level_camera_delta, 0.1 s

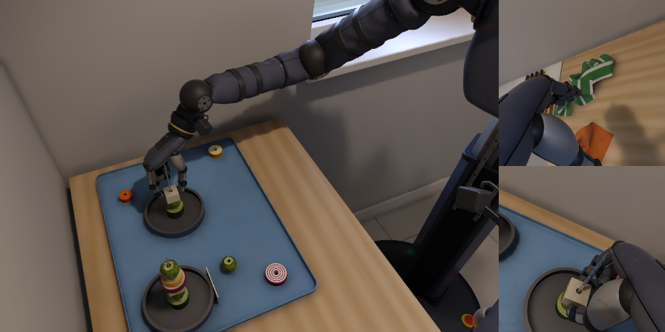R -178 695 568, 12 95 -29, -92 0 -39, 16, tips 14 25 125, 15 67 126, 7 44 64, -10 42 58, -22 41 52. L 240 497 138, 0 100 0, 67 0 75, 96, tips 15 12 123, 21 -106 124, 4 -106 125, -13 -107 122, -28 -104 102. Base. Camera 1642, 0 73 68, 100 0 0

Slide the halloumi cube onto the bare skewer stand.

R500499501500500500505t500496500i500504500m500500500r500500500l501500501 L500500500 B500500500
